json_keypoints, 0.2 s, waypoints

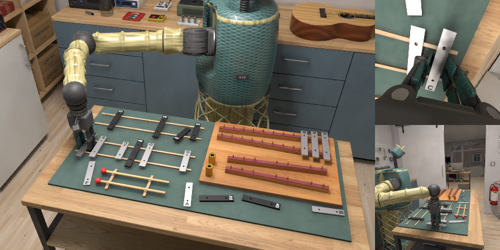R 582 -657 37, 0 1 -100, -25 -97 -1, 33. Base. Camera 1680 -252 977, -79 0 -61, -1 100 1
{"arm": {"points": [582.5, -657.6, 156.9, 588.8, -631.2, 37.1, 575.8, -682.3, 36.7]}, "base": [0.0, 0.0, 0.000]}

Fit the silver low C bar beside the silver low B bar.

{"arm": {"points": [582.5, -657.9, 155.8, 588.9, -631.4, 36.0, 575.9, -682.4, 35.6]}, "base": [0.1, 0.0, 0.000]}
